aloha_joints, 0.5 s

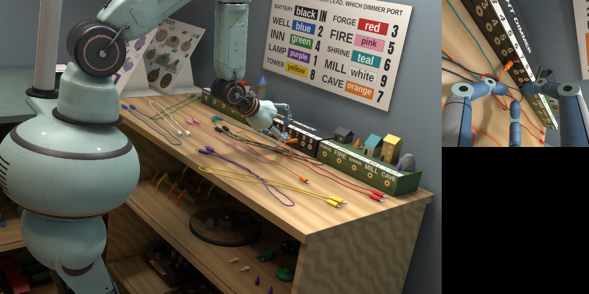R joints 8 40 130 -6 -55 56, 559 -56 76, 86 -3 -51, 26 -83 49, 27, tips 0 -21 133, 19 10 133, -19 11 133. Torso joints 311. Base. Camera -437 -1158 539, 54 77 -34, 84 -54 11
[0.131, 0.704, 2.272, -0.105, -0.958, 0.983, 0.19, 0.000, -0.021, 0.133, 0.019, 0.010, 0.133, -0.019, 0.011, 0.133, 0.311, 0.000, 0.000, 0.000]

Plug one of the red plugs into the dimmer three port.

[0.111, 0.638, 2.118, 0.711, -0.705, 0.389, 0.19, 0.000, -0.021, 0.133, 0.019, 0.010, 0.132, -0.019, 0.011, 0.132, 0.311, 0.000, 0.000, 0.000]
